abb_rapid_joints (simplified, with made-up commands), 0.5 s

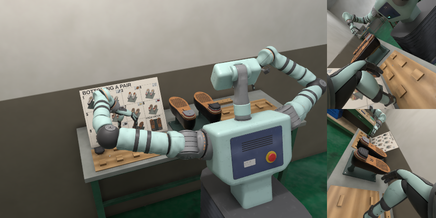R joints 71 89 -11 122 -96 98 154, 437 -224 228, 0 0 -100, 57 82 0, 81, tips 12 -10 103, 18 88 104, 3 89 105. L joints 58 103 -36 91 -73 105 66, 463 403 127, 0 -1 -100, 1 100 -1, 62, tips 13 -2 105, 18 -76 106, 3 -77 106. Torso joints 118. Base. Camera -710 601 913, 82 -27 -51, -33 -94 -4
T_ROB_R: MoveAbsJ [70.5,88.8,-11.5,121.6,-96.4,98.2,154.0], v10, fine, tool0;
T_ROB_R: g_MoveTo 80.6;
T_ROB_R: Set_thumb [12.3,-10.2,103.3];
T_ROB_R: Set_index [18.1,87.9,104.3];
T_ROB_R: Set_middle [3.0,89.1,105.3];
T_ROB_L: MoveAbsJ [58.3,103.2,-35.9,91.4,-72.6,104.6,66.4], v10, fine, tool0;
T_ROB_L: g_MoveTo 61.6;
T_ROB_L: Set_thumb [12.8,-2.1,104.8];
T_ROB_L: Set_index [17.7,-76.1,105.7];
T_ROB_L: Set_middle [3.4,-76.6,105.8];
Set_torso [118.5];
Set_base [0.0,0.0,0.0];

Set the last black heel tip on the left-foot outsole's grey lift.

T_ROB_R: MoveAbsJ [70.6,88.8,-11.6,121.6,-96.4,98.3,154.0], v10, fine, tool0;
T_ROB_R: Set_thumb [12.3,-10.1,103.3];
T_ROB_L: MoveAbsJ [61.1,95.9,-43.7,64.7,-87.7,122.1,38.1], v300, fine, tool0;
T_ROB_L: g_MoveTo 62.2;
T_ROB_L: Set_thumb [12.9,-1.9,104.7];
T_ROB_L: Set_index [17.6,-75.5,105.7];
T_ROB_L: Set_middle [3.4,-76.8,105.8];
Set_base [0.0,0.1,0.0];
